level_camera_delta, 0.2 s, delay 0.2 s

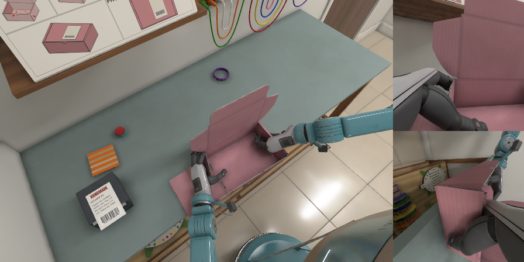R 228 722 407, -28 69 67, -85 15 -51, 4, tips 17 38 124, 21 58 123, 5 57 124. L 41 722 311, 45 54 71, 60 42 -69, 85, tips 30 0 125, 22 -101 126, 4 -101 125. Base. Camera 1547, -2 86 52, 100 2 0

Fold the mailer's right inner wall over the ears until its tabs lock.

R498510501500500500496t500518493i500494498m500497499 L506523500499502508484t462499496i502514502m500500500 B500500500
